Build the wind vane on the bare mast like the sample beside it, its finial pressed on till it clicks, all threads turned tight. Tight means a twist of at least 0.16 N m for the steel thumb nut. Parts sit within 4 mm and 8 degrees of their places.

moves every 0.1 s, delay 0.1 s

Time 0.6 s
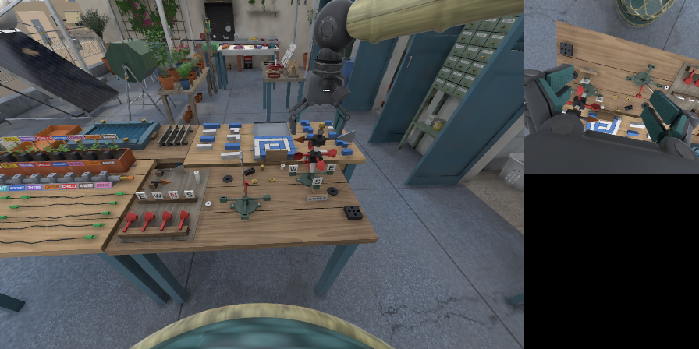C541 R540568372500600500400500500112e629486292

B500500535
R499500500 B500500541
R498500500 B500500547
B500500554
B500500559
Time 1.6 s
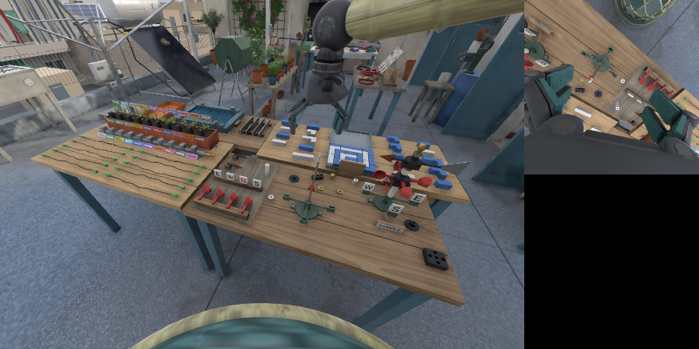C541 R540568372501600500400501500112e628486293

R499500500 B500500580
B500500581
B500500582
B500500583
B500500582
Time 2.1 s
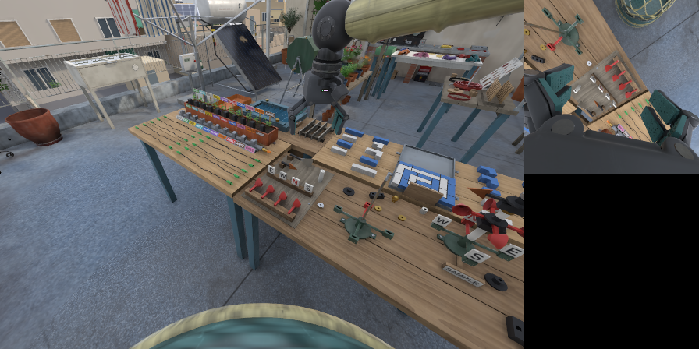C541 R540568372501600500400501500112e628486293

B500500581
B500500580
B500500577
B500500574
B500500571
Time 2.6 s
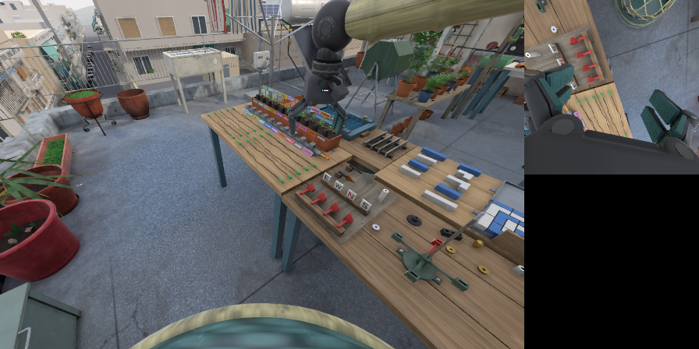C541 R540568372501600500400501500112e628486293

B500500568
B500500563
B500500559
B500500553
B500500548
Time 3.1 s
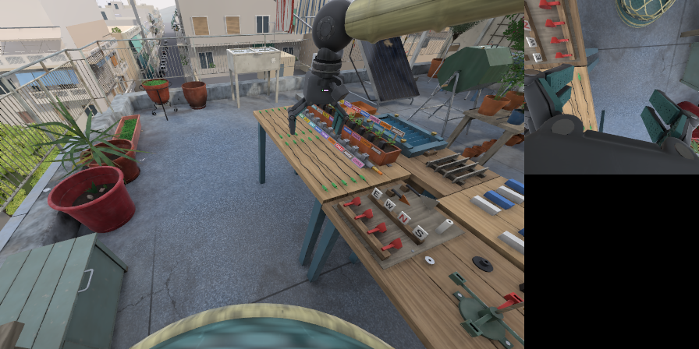C541 R540568372501600500400501500112e628486293

R501500499 B500500541
B500500535
B500500527
B500500521
B500500514
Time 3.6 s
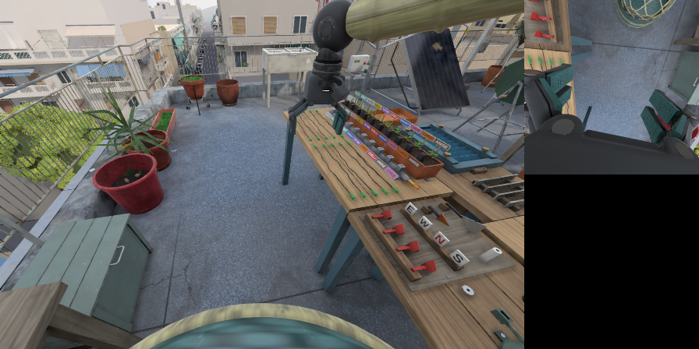C541 R540568372501600500400501500112e629486293

R501499499 B500500507
hold
hold
hold
hold
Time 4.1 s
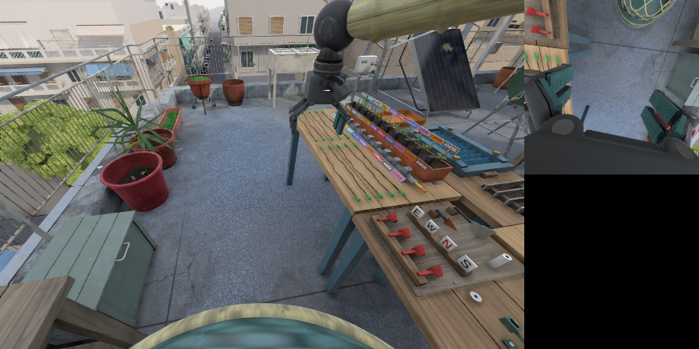C541 R540568372501600500400501500112e629486293

B501500500
B506500500
B516500500
B526500500
B535500500
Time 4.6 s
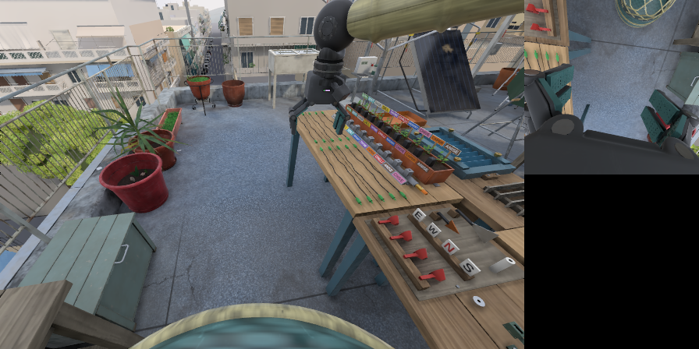C541 R540567372501600501400501500112e629486293

B544500500
B552500500
B559500500
B563500500
B565500500
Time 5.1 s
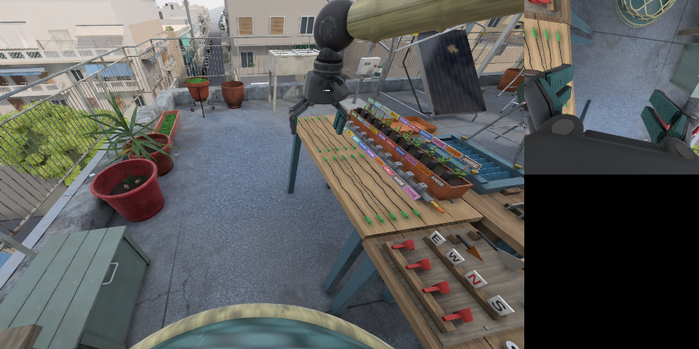C541 R540568372501600500400501500112e629486293

B567500500
B565500500
B562500500
B557500500
B552500500
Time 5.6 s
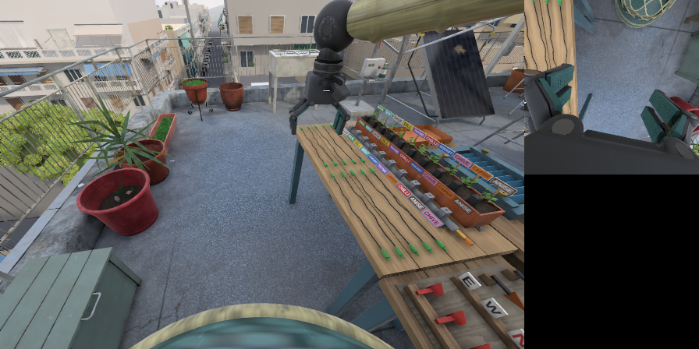C541 R540568372500600500400500500112e629486293

B544500500
B535500500
B526500500
B516500500
B505500499
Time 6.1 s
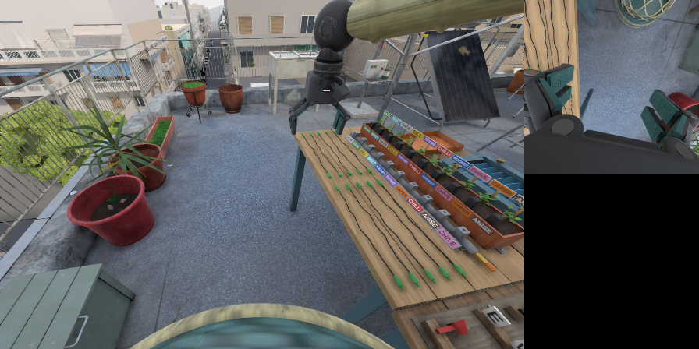C542 R540568372501600500400501500112e629486292

B500500495
B499500489
B500500482
B500500475
R501500500 B500500468
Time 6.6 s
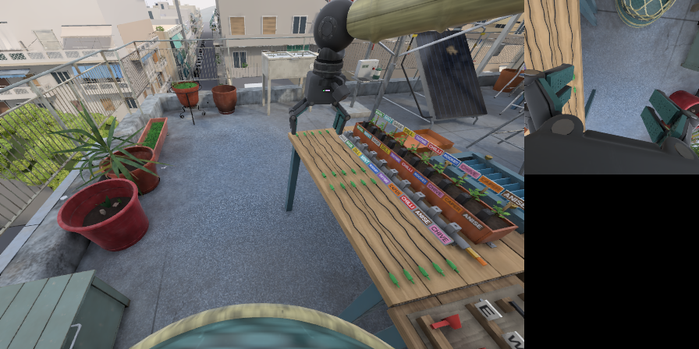C542 R540568372501600500400501500112e629486293

B499500462
B499500456
R500500499 B500500450
B500500445
B500500440
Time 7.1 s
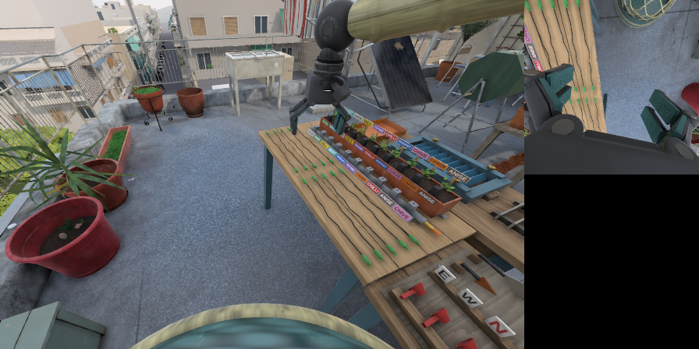C541 R541568372501600500400501500112e629486292

R500499499 B500500435
B500500432
B500500427
B500500424
B500500422
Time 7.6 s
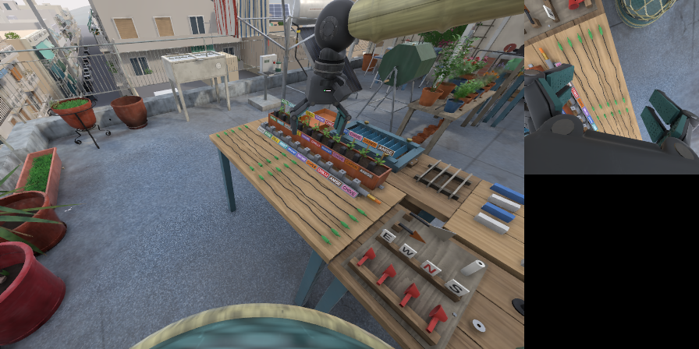C541 R541568372500600500400500500112e629486293

B500500420
R500499500 B500500419
B500500418
B500500417
B500500419
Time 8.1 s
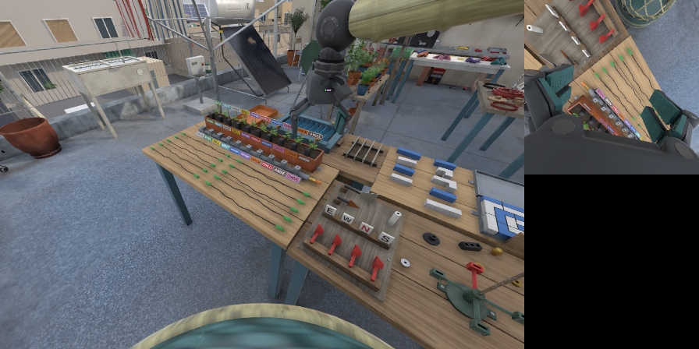C541 R541567372500600500400500500112e629486293

B500500419
R499500499 B500500420
B500500422
B500500424
B500500429
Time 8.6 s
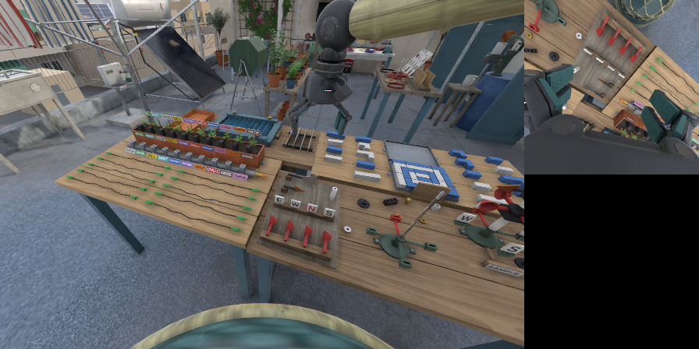C541 R541568372500600500400500500112e629486293

R498500500 B500500433
B500500437
B500500441
B500500446
B500500451
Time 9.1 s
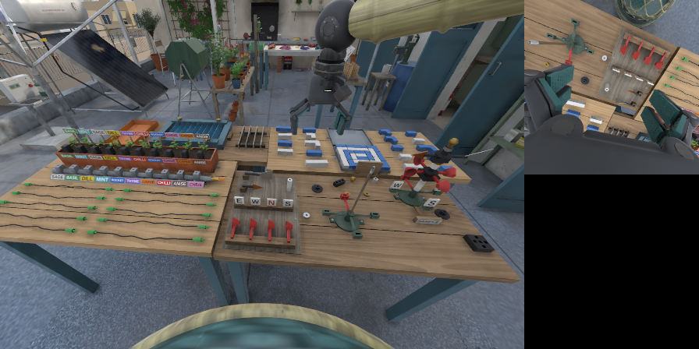C541 R541568372500600500400500500112e629486293

B500500457
R498500500 B500500464
B500500470
B500500477
R499499501 B500500483
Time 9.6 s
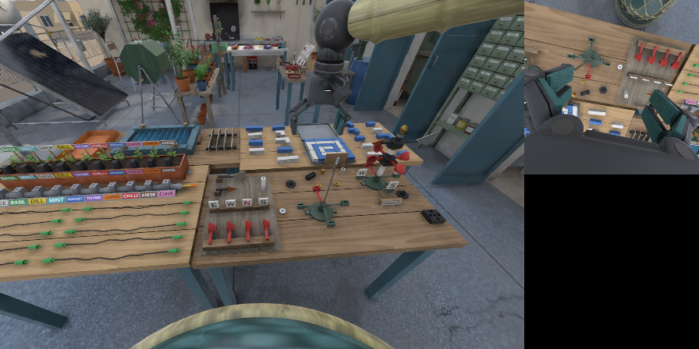C541 R541568372500600500400500500112e629486293

R498499501 B500500490
hold
hold
hold
hold
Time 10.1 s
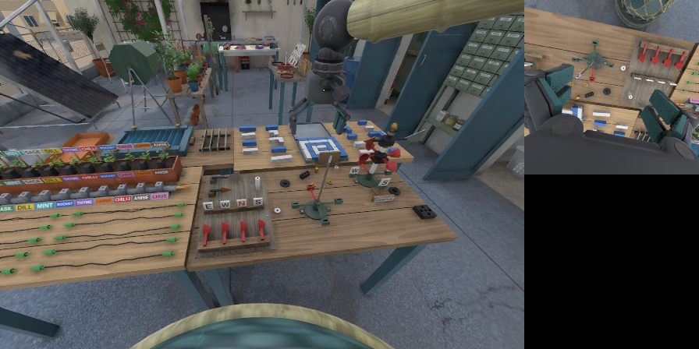C541 R540567372501600500400501500112e629485293

R494510501500496500500
R487521504500491500460
R479534507500483500460e491512527
R473544509500475500460e488518536
R471549509500470500460e486522541
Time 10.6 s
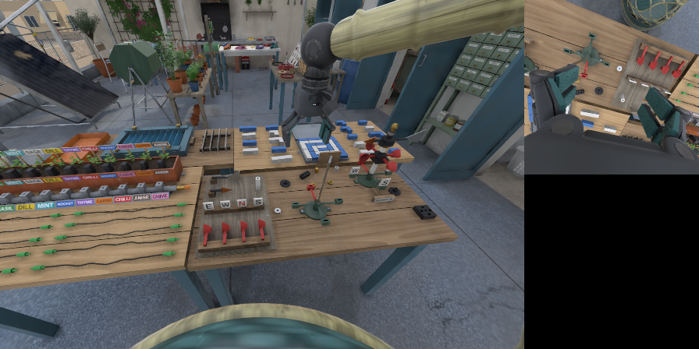C541 R532582375501600500403501475078e624490304

R470551509500466500460e485526542
R470550509500463501464e484529541
R470551509500462501500e483531541
R469551509501461501500e481533540
R469552509501461501500e480535538
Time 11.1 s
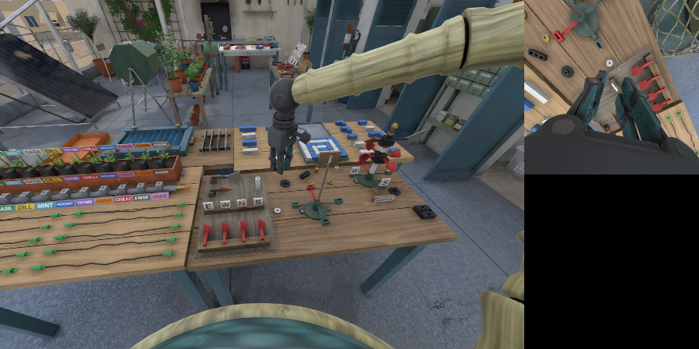C541 R515610379501600500443500418026e614506327

R470551509501463501500e478535536
R470550510501465501500e476535534
R471549509501468500500e474535532
R473546508500473500500e475533527
R479535507500481501500e480525519
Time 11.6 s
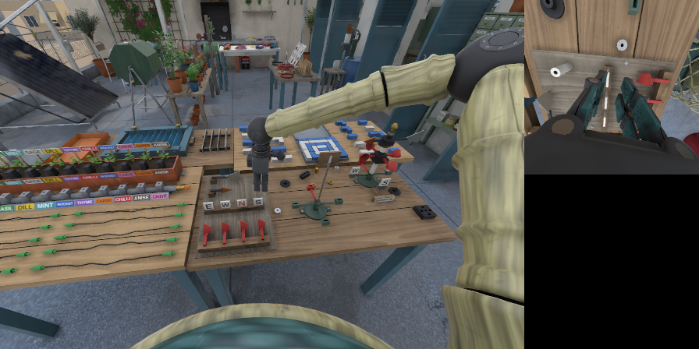C541 R499638384501600499502499400026e600525345

R486523505501489501500e487516512
R493510502501495501500
hold
hold
hold
R499509498
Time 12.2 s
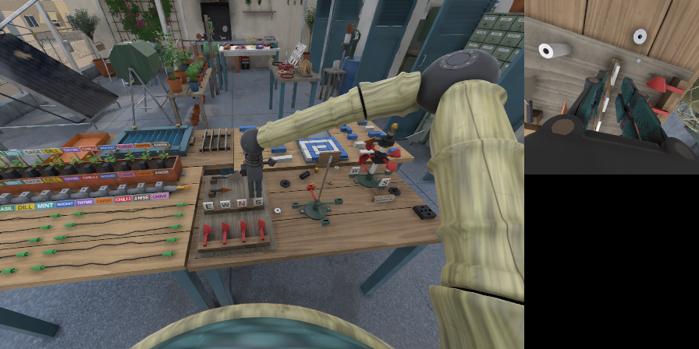C541 R495644385500600500513500401026e597530349

R497518497501499500500
R497524498e493512507
R498526499e494514507
R499521499e495513506
R499514500
